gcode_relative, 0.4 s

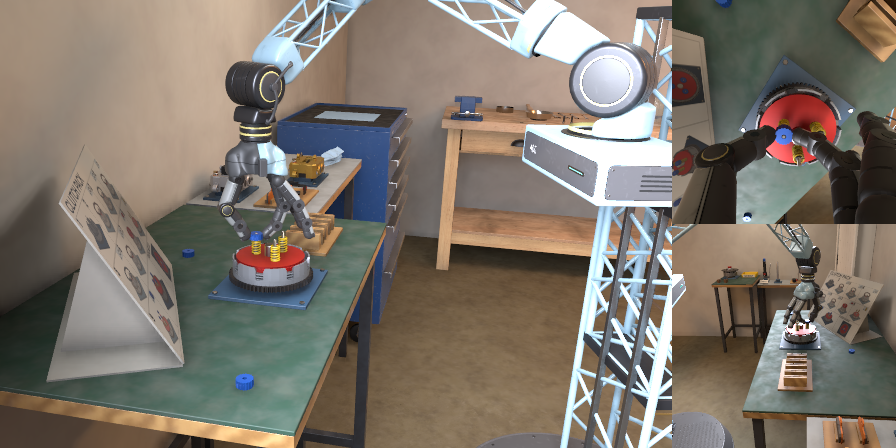R 732 1 965, 0 -1 -100, -96 -27 0, 20, tips 0 -23 175, 30 102 173, 0 20 178, -30 99 174. Base. Camera 664 1191 1353, -7 -95 -30, -100 6 3

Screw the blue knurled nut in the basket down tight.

G91 G1 X1.0 Y0.9 Z-0.2 A-0.1 B-0.1 C-38.5 S4.7
M100 (index) 0.0 -3.3 1.8
M100 (ring) 0.0 -1.0 0.6
